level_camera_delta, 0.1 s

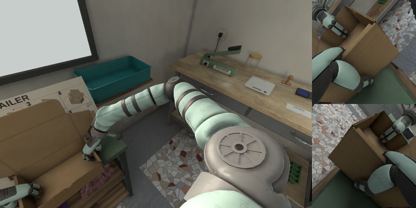R -227 566 278, 0 100 0, -71 0 -71, 3, tips 13 31 104, 18 46 104, 3 47 104. L -386 566 120, 0 100 0, -70 -1 -71, 3, tips 13 -31 103, 18 -46 103, 3 -47 103. Base. Head -45 38. Camera 1420, 4 66 75, 100 -6 0

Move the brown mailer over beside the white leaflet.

R501503501500500500497t506536478i498475485m501490494 L499504499500500499497t505465478i498522487m501511494 E501500
